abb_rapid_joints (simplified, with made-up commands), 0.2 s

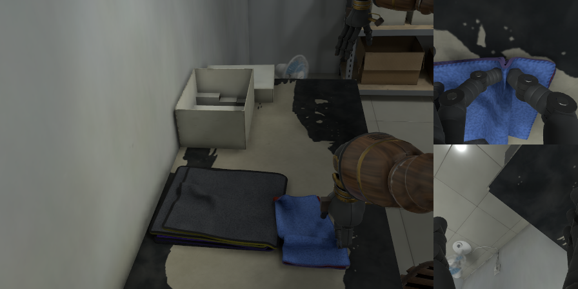R joints 48 0 47 0 -95 -90, 699 -237 889, 0 0 -100, 0 100 0, 126, tips 0 -75 145, 23 74 147, 0 74 147, -23 74 147. L joints -52 56 120 36 -58 -8, 195 411 770, 3 -1 -100, -80 60 -3, 2, tips 0 10 145, 23 -78 145, 0 -10 146, -23 -78 145. Torso joints 832. Camera -187 958 1511, 69 -43 -58, -58 -81 -8
T_ROB_R: MoveAbsJ [47.6,0.0,46.9,0.0,-94.6,-90.0], v10, fine, tool0;
T_ROB_R: g_MoveTo 126.1;
T_ROB_R: Set_thumb [0.0,-75.3,145.1];
T_ROB_R: Set_index [23.0,73.6,146.7];
T_ROB_R: Set_middle [0.0,73.6,146.7];
T_ROB_R: Set_ring [-23.0,73.6,146.7];
T_ROB_L: MoveAbsJ [-51.8,56.2,120.4,36.4,-58.1,-7.7], v10, fine, tool0;
T_ROB_L: g_MoveTo 1.6;
T_ROB_L: Set_thumb [0.0,9.7,144.9];
T_ROB_L: Set_index [23.0,-77.8,144.9];
T_ROB_L: Set_middle [0.0,-9.6,146.5];
T_ROB_L: Set_ring [-23.0,-77.9,145.0];
Set_torso [832.4];

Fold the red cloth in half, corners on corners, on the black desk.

T_ROB_L: MoveAbsJ [-53.8,52.8,122.1,33.1,-58.8,-5.0], v150, fine, tool0;
T_ROB_L: g_MoveTo 0.0;
T_ROB_L: Set_thumb [0.0,-14.8,131.5];
T_ROB_L: Set_index [23.0,-78.5,144.6];
T_ROB_L: Set_middle [0.0,25.3,124.5];
T_ROB_L: Set_ring [-23.0,-77.4,145.4];
